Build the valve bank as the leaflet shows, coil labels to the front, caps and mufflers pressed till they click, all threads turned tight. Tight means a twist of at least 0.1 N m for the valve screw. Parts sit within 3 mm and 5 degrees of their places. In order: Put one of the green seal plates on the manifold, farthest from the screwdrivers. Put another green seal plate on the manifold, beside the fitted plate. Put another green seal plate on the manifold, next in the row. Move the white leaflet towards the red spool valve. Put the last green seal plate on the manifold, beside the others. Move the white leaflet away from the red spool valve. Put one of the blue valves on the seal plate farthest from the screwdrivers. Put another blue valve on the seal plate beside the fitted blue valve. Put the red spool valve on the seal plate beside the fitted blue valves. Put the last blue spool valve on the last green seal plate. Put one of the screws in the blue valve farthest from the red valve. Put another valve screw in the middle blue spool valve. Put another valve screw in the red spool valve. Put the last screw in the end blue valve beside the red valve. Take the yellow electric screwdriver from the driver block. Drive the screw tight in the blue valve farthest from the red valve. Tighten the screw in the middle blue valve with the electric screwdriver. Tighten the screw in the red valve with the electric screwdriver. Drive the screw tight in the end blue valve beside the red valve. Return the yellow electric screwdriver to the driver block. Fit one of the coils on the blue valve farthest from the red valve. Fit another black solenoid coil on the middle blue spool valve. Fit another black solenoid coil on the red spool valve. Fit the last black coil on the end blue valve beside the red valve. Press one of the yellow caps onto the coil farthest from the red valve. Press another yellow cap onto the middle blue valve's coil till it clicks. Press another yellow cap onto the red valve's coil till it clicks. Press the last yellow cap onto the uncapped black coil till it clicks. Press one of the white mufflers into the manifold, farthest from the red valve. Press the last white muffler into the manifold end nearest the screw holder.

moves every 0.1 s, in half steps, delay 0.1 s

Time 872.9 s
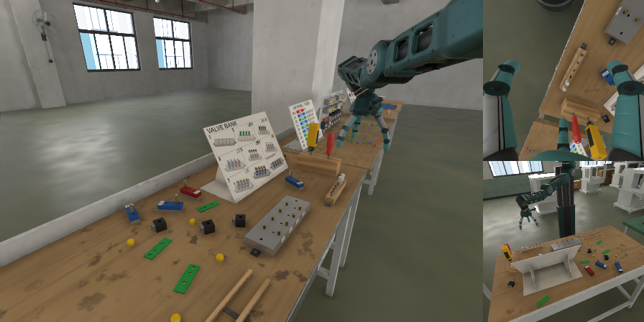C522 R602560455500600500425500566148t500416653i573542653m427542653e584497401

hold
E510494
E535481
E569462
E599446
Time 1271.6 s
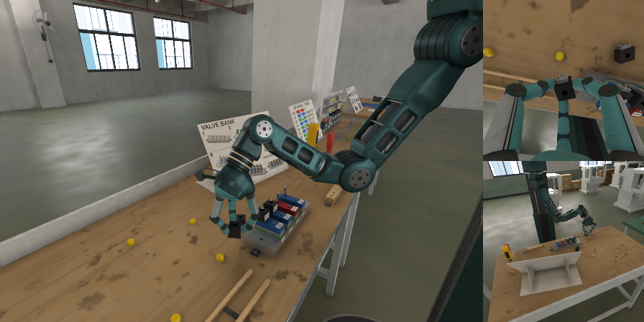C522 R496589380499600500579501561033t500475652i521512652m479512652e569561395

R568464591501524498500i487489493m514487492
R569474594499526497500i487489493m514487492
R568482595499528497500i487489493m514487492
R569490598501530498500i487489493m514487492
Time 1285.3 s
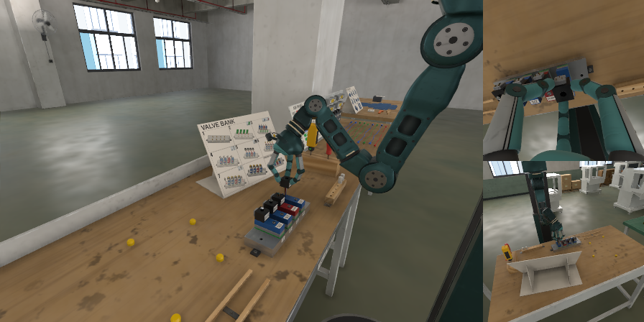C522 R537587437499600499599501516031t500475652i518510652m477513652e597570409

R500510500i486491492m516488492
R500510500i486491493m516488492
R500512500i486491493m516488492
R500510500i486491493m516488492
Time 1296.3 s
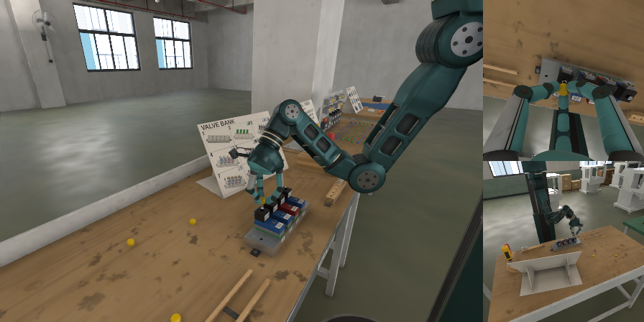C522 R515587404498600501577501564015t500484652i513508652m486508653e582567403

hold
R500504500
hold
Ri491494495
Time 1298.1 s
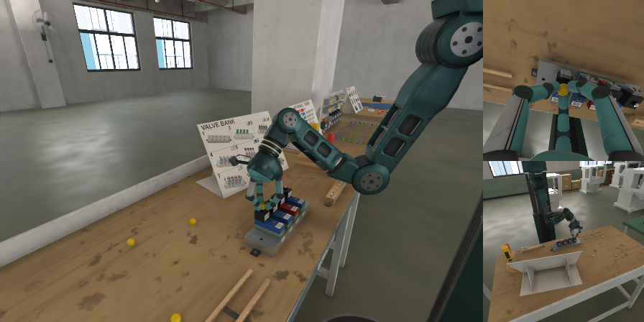C522 R515592404498600502577500564015t500484652i514508652m487508652e585568403

Rm510493494
Ri490493495m510493495
Ri490493495m510493495
Ri490493494m510493495
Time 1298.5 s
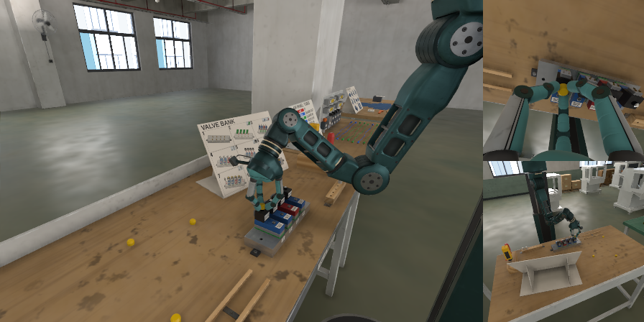C522 R515592404498600502577500564015t500484652i513508652m486508652e585568403

R500502500t500514493i483489490m517489490
R500506500t500522487i475484481m526484481
R500508500t500522487i474484480m527483480
R500508500i475484481m527483480
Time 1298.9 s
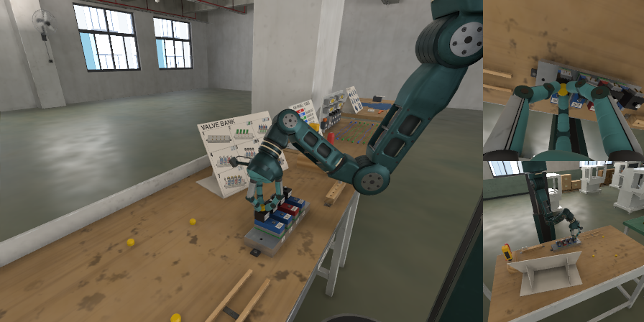C522 R514593404498600502577500564012t500485651i512507652m487508652e585568403

R500510500i476485482m527483480
R502512501m527483480
R502514501m527483480
R500518500498500499500m527483480
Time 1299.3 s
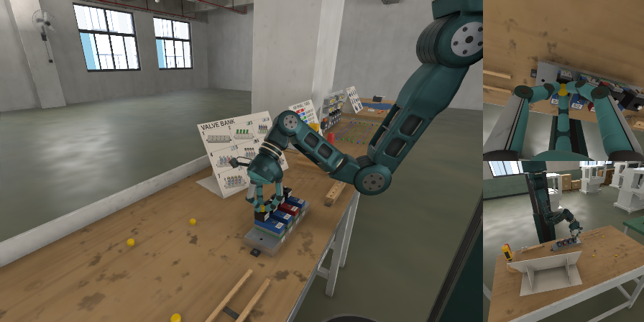C522 R514594404497600502577501564012t500485651i511507651m487508652e586568403

R502520501m527482480
R502522501i474485481
R500526500
R499528502
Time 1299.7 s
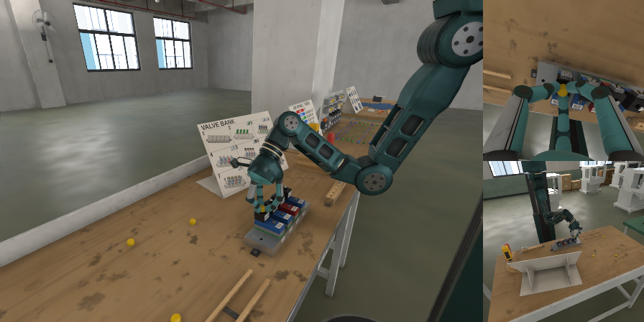C522 R515594404497600501577502564013t500485651i512507651m487508651e586568403

R499530502
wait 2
Rt500511495i486492492m515492492
R499526502t500500501i499500500m501500500
R499524502t500499500i501500500m499500500
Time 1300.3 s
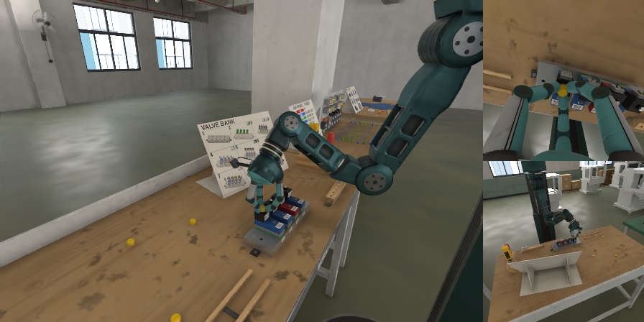C522 R515594404496600501577502564013t500485651i512507651m487508651e586568403

R500522500t500498500i501501500m499501500
R500518500t500497500i501501500m499501500
R500510500t500496501i502501501m498501501
R500494500i503501501
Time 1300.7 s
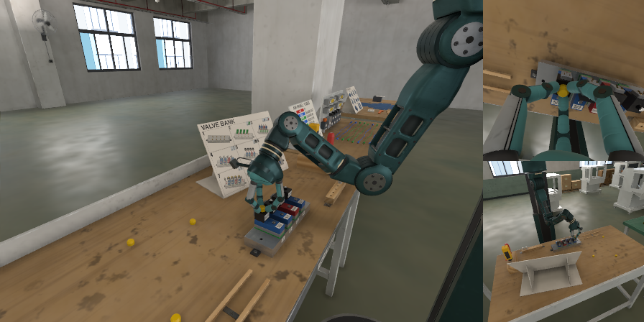C522 R515595404497600501577502564016t500483651i514508650m485508650e586569403

R495478502m497501502
R466472504499500497500t500501500
R440478505498500495500t500499500i503501501
R438496504498500495500
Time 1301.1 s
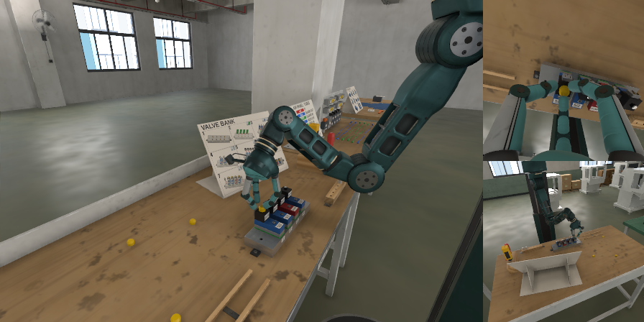C522 R510591405500600501577500564025t500481652i516509651m478513653e582567404

R448512503m509495497
R465514501m518490494
Rm525486493
R492508507502500501500
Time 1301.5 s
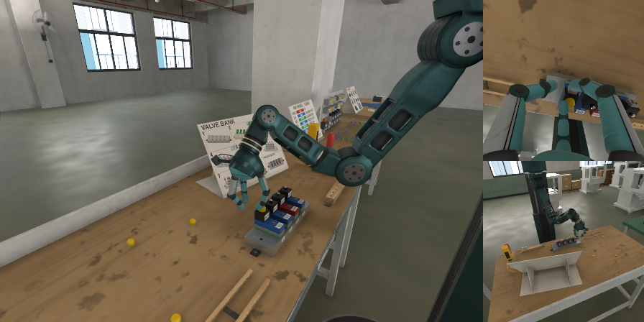C522 R503591405502600500577498564029t500479652i518510652m477513653e573563405

R500502504m502499500
Rt500499501m496502502
Ri501501500m495503502
hold
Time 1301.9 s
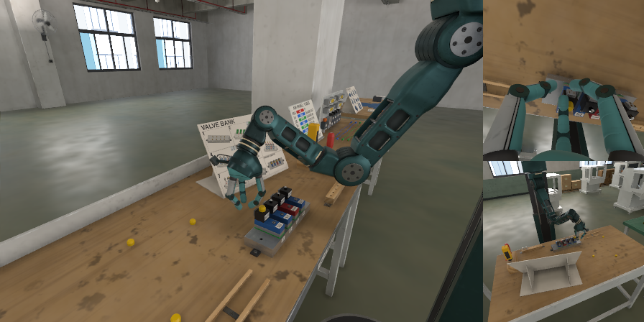C522 R502592406502600500577498564024t500479652i518510652m484509652e573563405

R499502497
R498502499
hold
hold
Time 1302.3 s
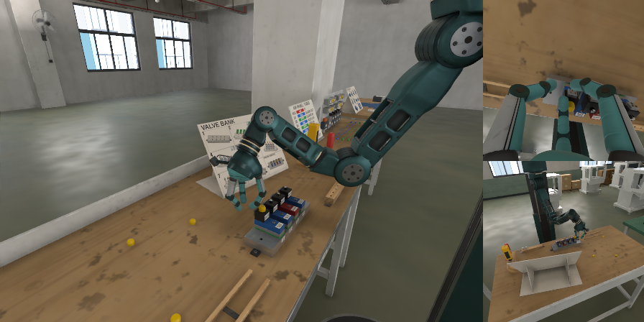C522 R502592405502600501577498564026t500478653i519511652m482511652e573563405

hold
hold
R491494500t500496500i503502501m496502501
R477490501499500502500
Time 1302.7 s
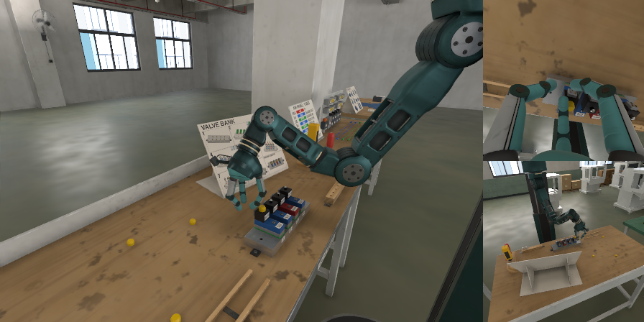C522 R502592405502600501577498564027t500478653i519511652m482511652e573563405

R460492503t500497500i503501500m497502500
R445498504500500504500
R451504505
R467510502
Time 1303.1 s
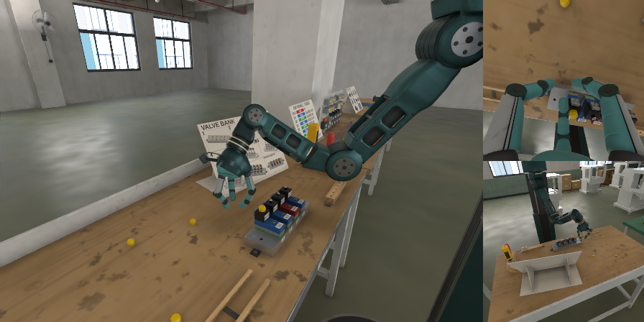C522 R493591406500600500577500564034t500474653i522513652m478513652e567559406

R484508500
hold
hold
R502500501
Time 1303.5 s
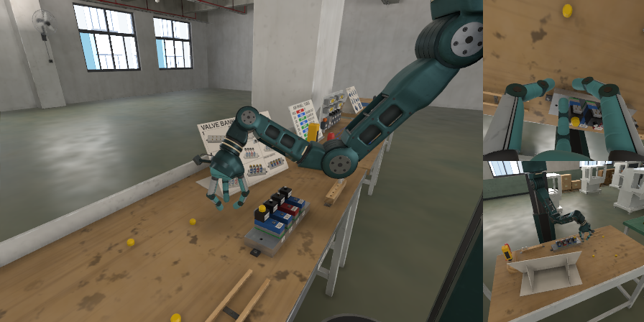C522 R489592406500600500577500564034t500474653i522513652m478513652e564557406

hold
R501500503
R501500503
hold
hold
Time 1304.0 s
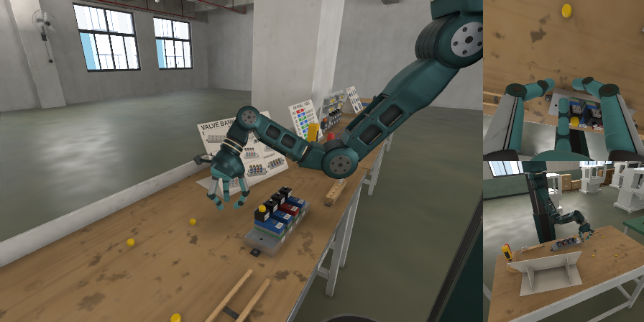C522 R490592406500600500577500564034t500474653i522513652m478513652e564558406

B503500503
B512500512
B525501524
B538501537
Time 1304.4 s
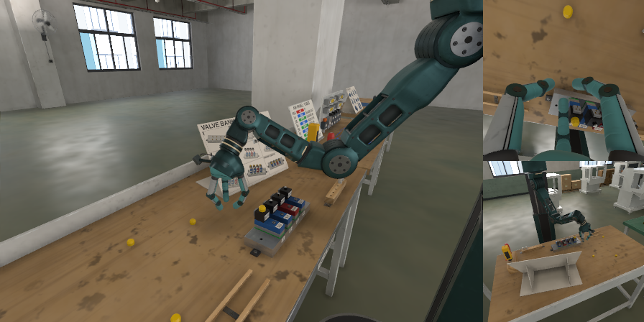C522 R489592405499600500576500565034t500474653i522513652m478513652e562558407

R491506504 B549502546
B557503554
R496502499 B562503559
B563503559
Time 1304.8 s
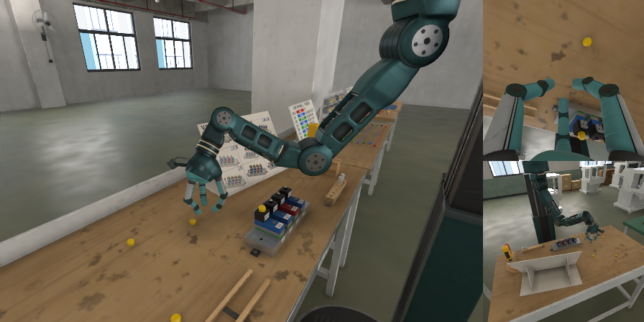C522 R471592400500600500567500574034t500474653i522513652m478513652e545558411

B562503559
B557503555
B549502548
B540502537
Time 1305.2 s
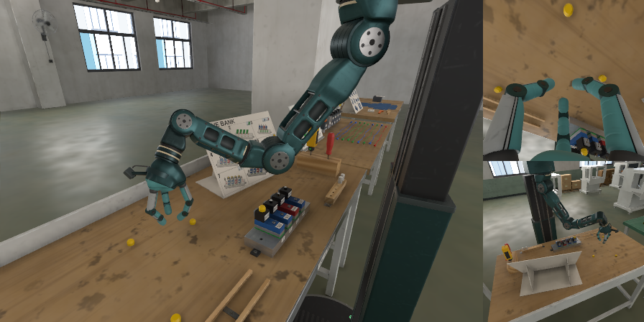C522 R450592389500600500553500585034t500474653i522513652m478513652e521558413

B528501526
R506496501 B514501513
hold
hold
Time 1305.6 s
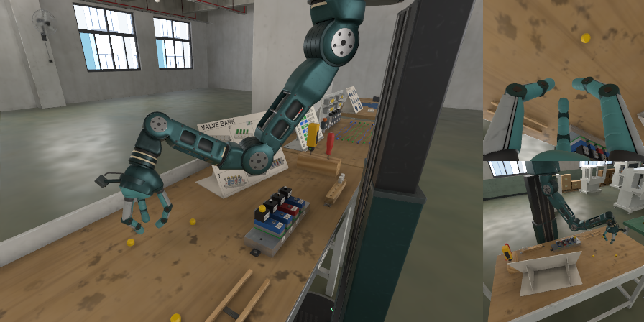C522 R440592383500600500545500589034t500474653i522513652m478513652e509558412

hold
hold
hold
R482492509500510500500 B500500500
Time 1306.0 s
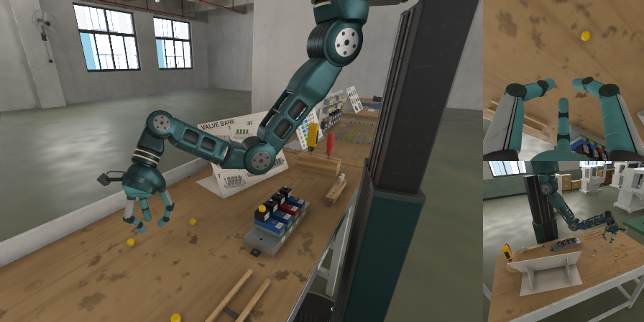C522 R441592383500600500545500589034t500474653i522513652m478513652e509558412

R466484518500524500500
R441498535500542500500
R420522547500554500500
R417552546500554500500
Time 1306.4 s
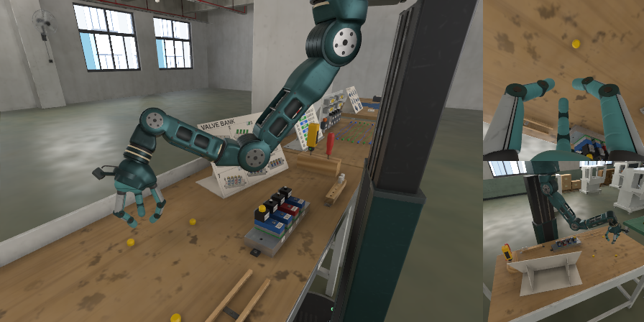C522 R434591387500600500560500580034t500474653i522513652m478513652e505555413

R432574537500544500500
R460574523500528500500
R483560511500512503500
R497540502501504504500
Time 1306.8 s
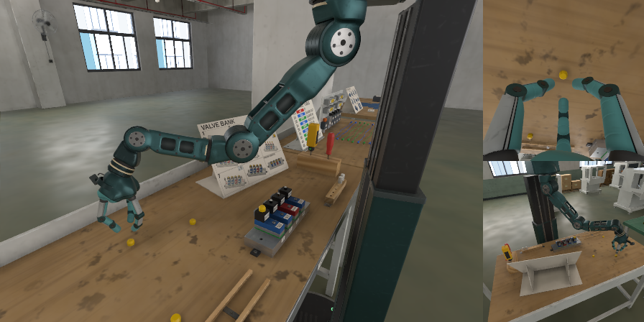C522 R419604395502600500582499557034t500474653i522513652m478513652e498550414

R500524500
hold
R499504498
hold
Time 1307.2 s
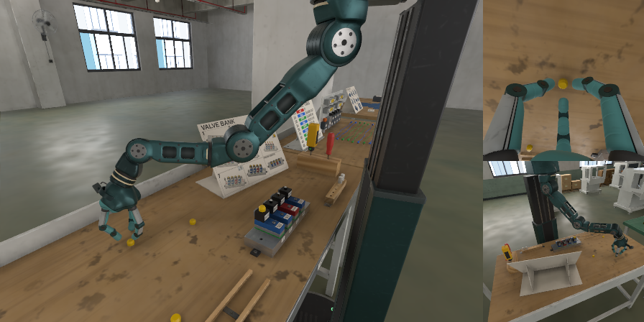C522 R419610395500600500583500555034t500474653i522513652m478513652e499550414

hold
hold
hold
hold
R506510501
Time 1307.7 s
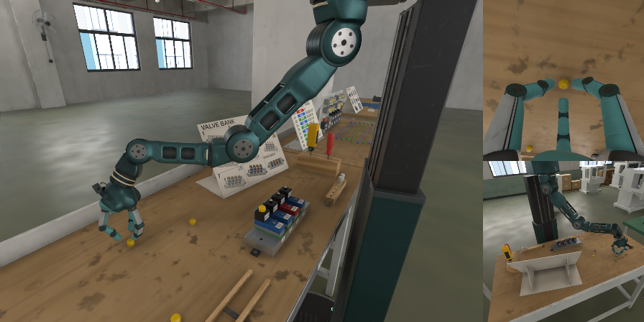C522 R419610395500600500583500555034t500474653i522513652m478513652e499550414

R510518500
R507524500
R504526499
R500522500
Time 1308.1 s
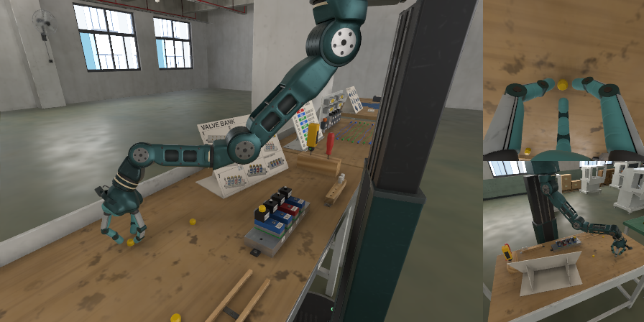C522 R420613395500600500583500555034t500474653i522513652m478513652e500551414

R500514500
R497506500
R500502500
hold
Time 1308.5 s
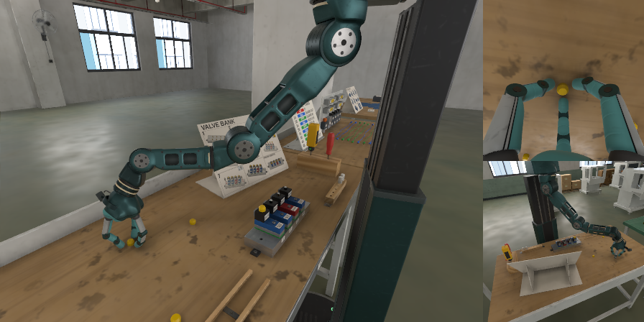C522 R420616395500600500583500555034t500475652i522513652m478513652e499550414

hold
hold
Rt500505500i496498500m504498500
hold
Rt500505500i496498500m504498500
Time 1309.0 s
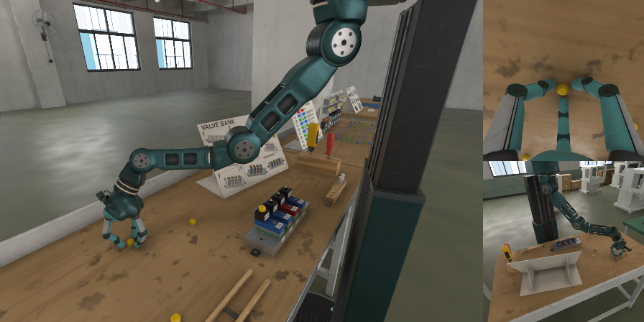C522 R420616395500600500583500555030t500477653i520512652m480512652e499551414

Rt500505500i496498500m504498500
Rt500505500i496498500m504498500
Rt500505500i496498500m504498500
Rt500505500i496498500m504498500
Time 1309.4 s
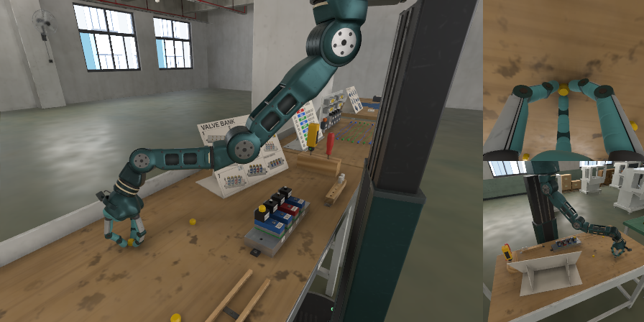C522 R420616395500600500583500555019t500483653i516509652m484509652e499551414

Rt500501500i498499500m502499500
Rt500503498i496498498m504498498
Rt500507496i492495495m508495495
Rt500509495i489494493m511494493
Ri489494494m511494494
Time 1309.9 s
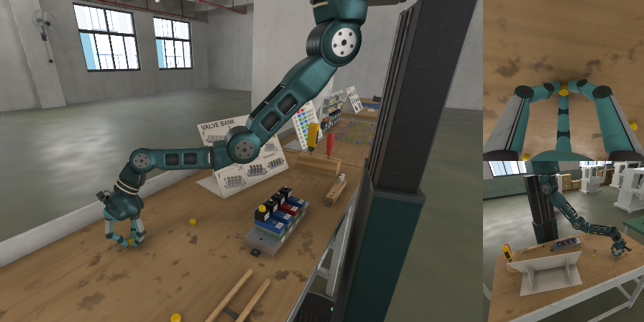C522 R420616395500600500583500555015t500485652i514508652m486508652e499551414

Ri490494495m510494495
hold
hold
R503486500
R508470501
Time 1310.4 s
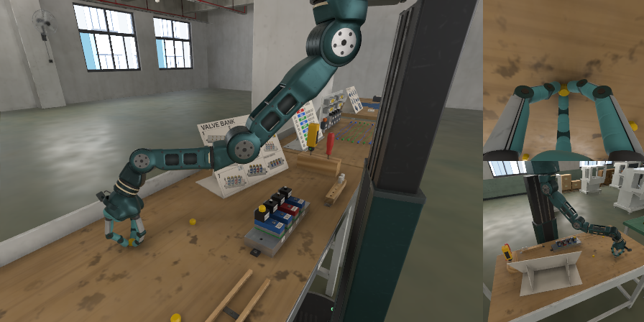C522 R420617395500600500583500555015t500485652i514508652m486508652e499551414

R532464506
R555468513
R558486513
R543502510
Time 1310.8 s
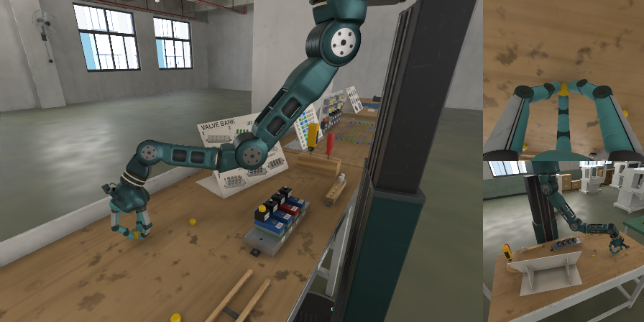C522 R426610396500600500583500555015t500485652i514508652m486508652e507556415

R521506504
hold
R500502500
hold
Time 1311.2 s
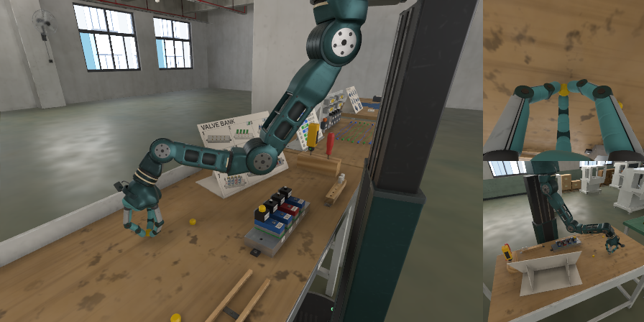C522 R432610397500600500583500555015t500485652i514508652m486508652e512560416

hold
hold
B496500500
B484500500
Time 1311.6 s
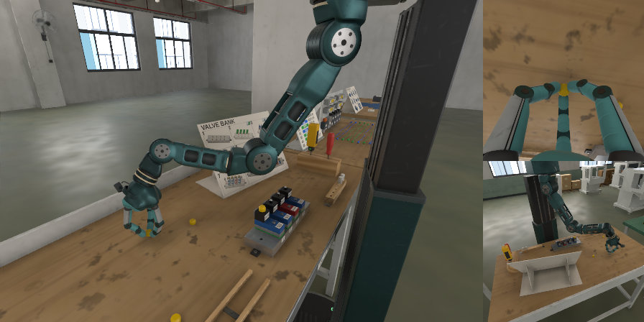C522 R432610397500600500583500555015t500485652i514508652m486508652e512560416

B469500500
B456500501
B448500501
B447500501
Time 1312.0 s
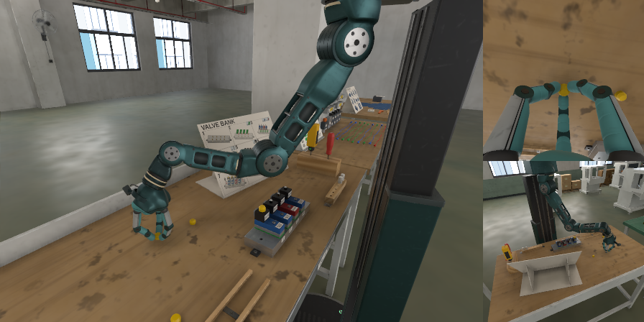C522 R442611394501600500583500555015t500485652i514508652m486508652e523560412

B454500500
B466500500
B481500500
hold
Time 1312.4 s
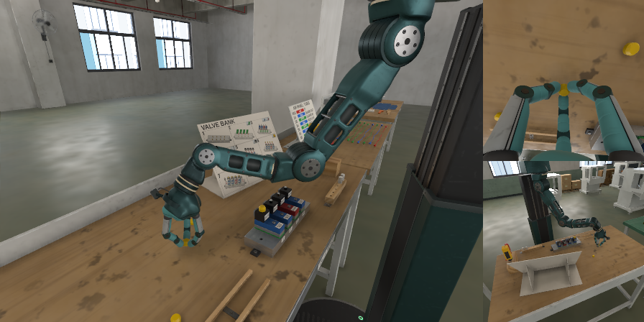C522 R463610386499600500583500555015t500485652i514508652m486508652e542560405

hold
hold
hold
hold
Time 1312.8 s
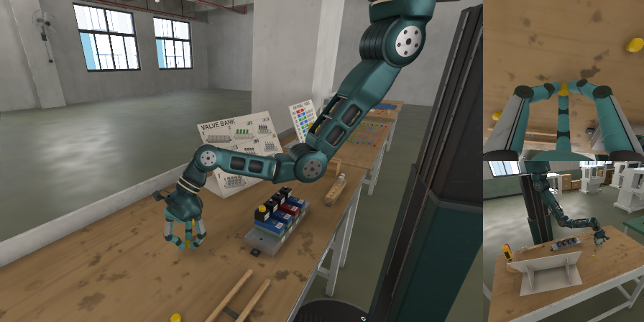C522 R463611386500600500583500555015t500485652i514508652m486508652e543560405

Rt500507497i489495494m511495494
hold
hold
R502478503
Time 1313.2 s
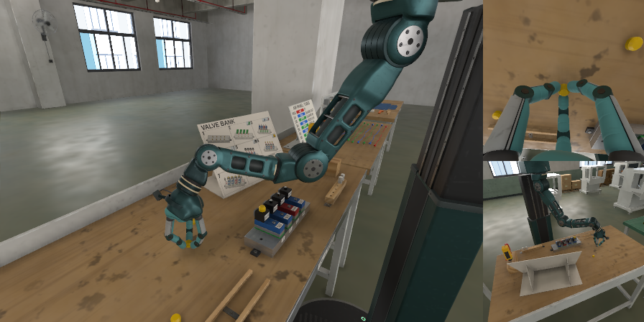C522 R463610386500600500583500555015t500485652i514508652m486508652e543560405

R512452506500498500500
R535428516500496500500
R560418529500494500500
R582424540500492500500
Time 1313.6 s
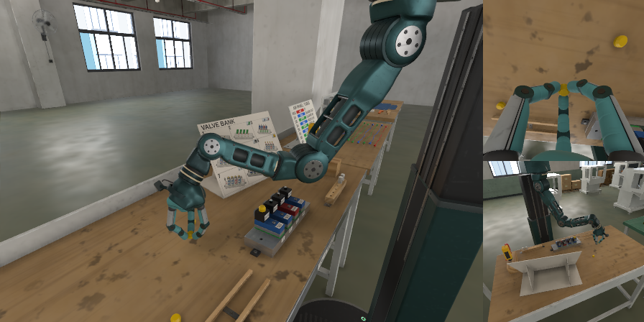C522 R466601388500600500582500557015t500485652i514508652m486508652e544561406

R595438548502492499500
R602452550503492498500
R605464551503492498500
R609476552502492499500
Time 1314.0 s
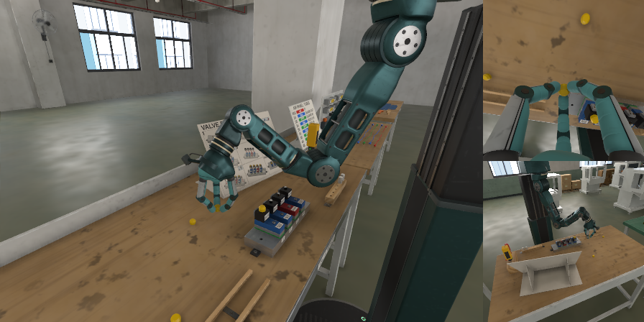C522 R486587397498600501579501561015t500485652i514508652m486508652e555566410

R610484554502494499500
R611494556
R607506554
R582520538
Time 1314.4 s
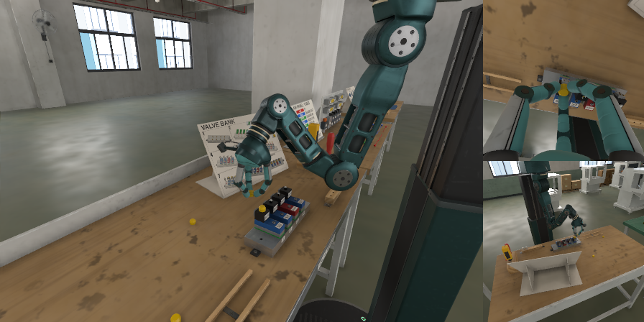C522 R509583409497600502577501564015t500485652i514508652m486508652e572571413

R551528524
R524528512
R506522505502502499500
hold
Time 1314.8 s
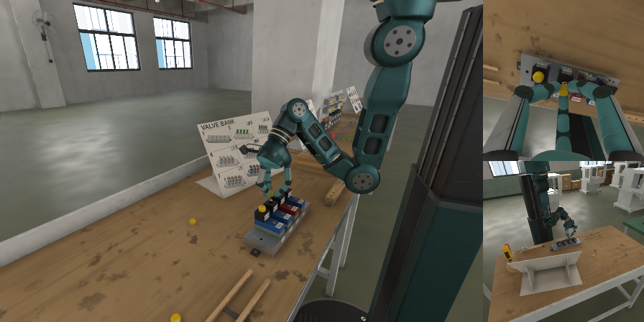C522 R522588414498600502576500564015t500485652i514508652m486508652e585572412

R500504500502500499500
hold
hold
hold
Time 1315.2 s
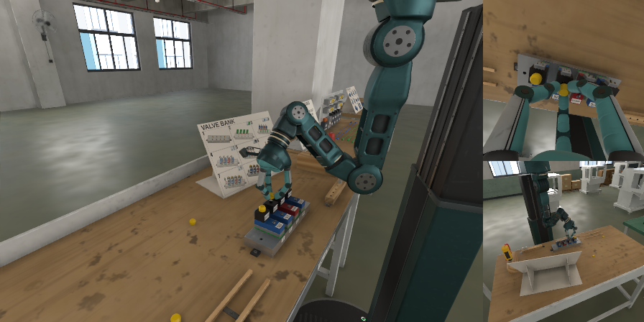C522 R522590415499600503577499564015t500485652i514508652m486508652e587572411

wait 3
R500502500500500503500
R502504499
R502508499
R500508500
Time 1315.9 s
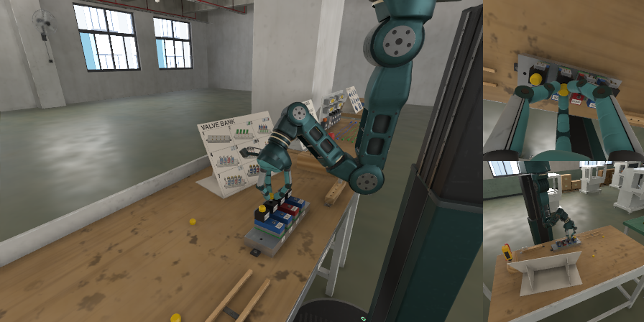C522 R522590415498600502577500564015t500485652i514508652m486508652e588572411

R500508500
R500508500
R500510500
R500508500
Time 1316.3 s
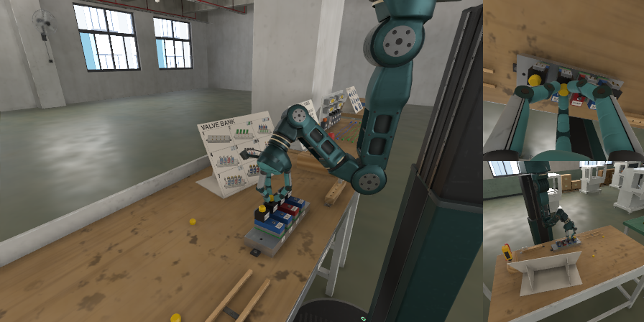C522 R522592415498600502577500564015t500485652i514508652m486508652e589572411

hold
hold
hold
R500502500t500513494i483491490m517491490
